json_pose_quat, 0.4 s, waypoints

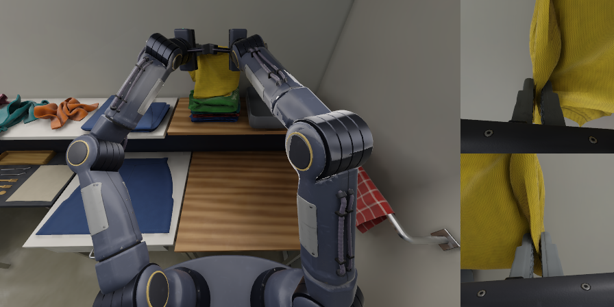R 744 0 1420, 95 21 -21, 22 0 98, 8. L 745 118 1420, 95 -24 -21, -22 0 -98, 8. Base. Head 0 47. Camera 54 1 1606, 68 0 -73, 0 -100 0
{"right": {"position": [0.744, 0.000, 1.420], "rotation": [0.382, 0.503, 0.595, 0.497], "gripper": 0.008}, "left": {"position": [0.745, 0.118, 1.420], "rotation": [0.371, -0.493, 0.602, -0.506], "gripper": 0.008}, "base": [0.000, 0.000, 0.000], "head": [0.002, 0.821]}

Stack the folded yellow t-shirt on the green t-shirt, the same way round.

{"right": {"position": [0.788, -0.001, 1.386], "rotation": [0.376, 0.507, 0.598, 0.493], "gripper": 0.007}, "left": {"position": [0.788, 0.117, 1.386], "rotation": [0.363, -0.500, 0.607, -0.500], "gripper": 0.005}}
